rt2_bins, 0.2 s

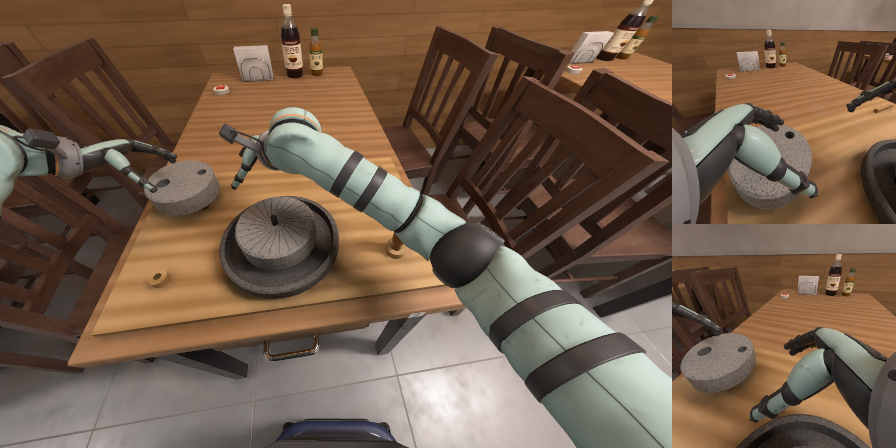R 653 201 137, -5 71 -71, 100 7 0, 81, tips 13 -10 103, 18 89 104, 3 90 105. L 643 360 138, 4 -70 -71, -100 -7 1, 81, tips 13 10 103, 18 -89 104, 4 -90 105. Base. Head 0 31. Camera 264 2 441, 62 0 -78, 0 -100 0

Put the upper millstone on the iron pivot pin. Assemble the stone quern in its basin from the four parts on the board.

0 128 128 128 128 128 128 0 128 128 128 128 128 128 128 128 128 128 128 128 128 128 128 0 128 128 128 128 128 128 128 128 128 122 177 115 128 128
